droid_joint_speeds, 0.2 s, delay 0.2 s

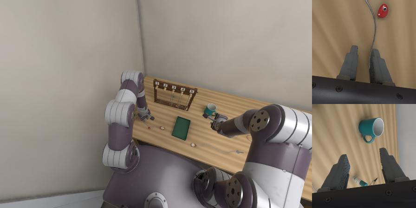R joints 9 -7 57 112 -1 -26 90, 454 -247 1018, 69 -10 -72, 71 -10 70, 57. L joints 10 43 29 103 -1 0 51, 404 247 831, 9 1 -100, -86 51 -7, 25. Torso joints 766. Camera 13 23 1633, 57 19 -80, 31 -95 0

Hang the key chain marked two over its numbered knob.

[0.00, 0.00, 0.00, 0.00, 0.00, 0.00, 0.00, 0.40, 0.04, 0.09, 0.02, -0.09, -0.05, 0.00, 0.00, 0.73, 0.000]
